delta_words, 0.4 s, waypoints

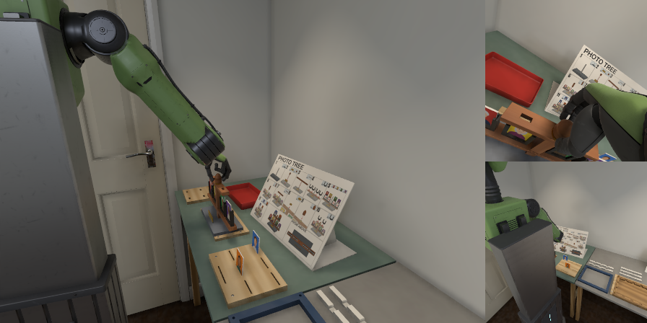R -113 356 1002, 0 100 -3, 98 0 22, 29, tips 14 24 124, 24 69 125, 5 68 125, -11 43 56. Base. Camera 558, -1 28 96, 100 3 0

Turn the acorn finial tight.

R right 0 tipaway 0 open 7t500498500i500504500m501504500r501498510 B500500500
